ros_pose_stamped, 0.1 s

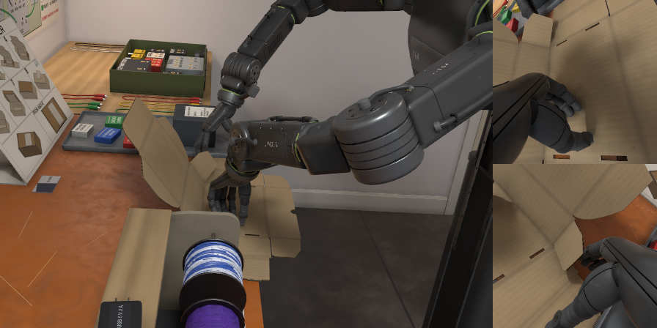R 484 -183 47, -31 19 -93, 92 29 -25, 81, tips 13 -10 103, 17 90 104, 3 90 105, -11 90 103, -23 86 87. L 460 54 18, -9 17 -98, -42 89 19, 30, tips 13 -18 105, 17 -60 105, 3 -61 105, -10 -62 102, -23 -63 92. Base. Camera 535 980 563, -8 -90 -42, -99 5 9
right_pose: {position: {x: 0.4842, y: -0.1832, z: 0.0467}, orientation: {x: -0.594, y: -0.783, z: 0.020, w: 0.183}}
right_gripper: {position: 0.0806}
right_thumb: {thumb_x: 0.0125, thumb_y: -0.0102, thumb_z: 0.1033}
right_index: {index_x: 0.0175, index_y: 0.0903, index_z: 0.1037}
right_middle: {middle_x: 0.0033, middle_y: 0.0897, middle_z: 0.1053}
right_ring: {ring_x: -0.0106, ring_y: 0.0897, ring_z: 0.1026}
right_little: {little_x: -0.0231, little_y: 0.0861, little_z: 0.0867}
left_pose: {position: {x: 0.4598, y: 0.0544, z: 0.0183}, orientation: {x: 0.220, y: -0.971, z: -0.093, w: 0.024}}
left_gripper: {position: 0.0301}
left_thumb: {thumb_x: 0.0129, thumb_y: -0.0177, thumb_z: 0.1047}
left_index: {index_x: 0.0175, index_y: -0.0597, index_z: 0.1048}
left_middle: {middle_x: 0.0032, middle_y: -0.0611, middle_z: 0.1049}
left_ring: {ring_x: -0.0105, ring_y: -0.0618, ring_z: 0.1023}
left_little: {little_x: -0.0230, little_y: -0.0631, little_z: 0.0916}
base: {forward: 0.0000, left: 0.0000, turn_left: 0.000}

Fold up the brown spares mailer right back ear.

right_pose: {position: {x: 0.4632, y: -0.1718, z: 0.0492}, orientation: {x: -0.593, y: -0.783, z: 0.022, w: 0.186}}
right_thumb: {thumb_x: 0.0126, thumb_y: -0.0103, thumb_z: 0.1035}
right_index: {index_x: 0.0175, index_y: 0.0873, index_z: 0.1046}
right_middle: {middle_x: 0.0033, middle_y: 0.0899, middle_z: 0.1053}
right_little: {little_x: -0.0233, little_y: 0.0881, little_z: 0.0857}
left_pose: {position: {x: 0.4592, y: 0.0562, z: 0.0081}, orientation: {x: 0.222, y: -0.969, z: -0.103, w: 0.027}}
left_gripper: {position: 0.0433}
left_thumb: {thumb_x: 0.0130, thumb_y: -0.0175, thumb_z: 0.1047}
left_index: {index_x: 0.0185, index_y: -0.0797, index_z: 0.1058}
left_middle: {middle_x: 0.0032, middle_y: -0.0663, middle_z: 0.1074}
left_ring: {ring_x: -0.0105, ring_y: -0.0620, ring_z: 0.1023}
left_little: {little_x: -0.0236, little_y: -0.0635, little_z: 0.0917}
base: {forward: 0.0000, left: -0.0001, turn_left: 0.000}
